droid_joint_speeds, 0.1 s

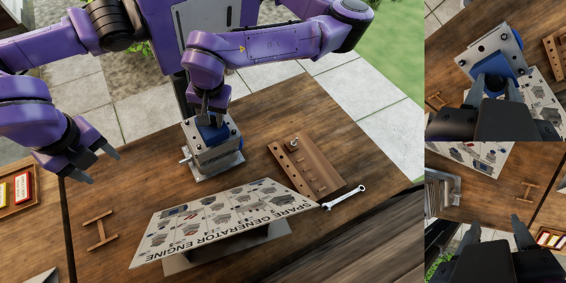R joints 149 87 51 120 -27 -135 59, 389 -383 1126, 0 0 -100, 42 -91 0, 60. L joints 93 2 98 98 -45 -120 -84, 352 -103 1067, 0 0 -100, 66 75 0, 41. Torso joints 798. Base. Camera 643 -215 1539, -43 16 -89, 42 91 -4

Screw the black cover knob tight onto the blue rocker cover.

[-0.02, 0.02, -0.01, 0.02, -0.05, 0.03, -0.02, 0.36, 0.40, 0.02, -0.34, 0.00, 0.07, 0.52, 1.77, 0.57, 0.014, 0.000, 0.000, 0.00]
